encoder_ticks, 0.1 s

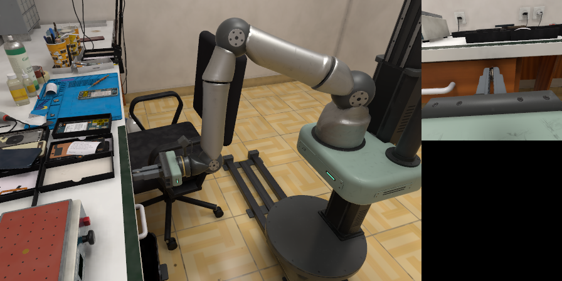R joints 22 62 17 114 -13 -82 -15, 682 -48 71, 100 0 0, 0 -100 3, 6. Torso joints 349. Camera 661 588 614, -25 -78 -57, -95 30 0
2297,2756,2242,3345,1897,1116,1873,6,349

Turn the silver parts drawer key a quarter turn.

2305,2761,2251,3344,1892,1118,1888,0,348
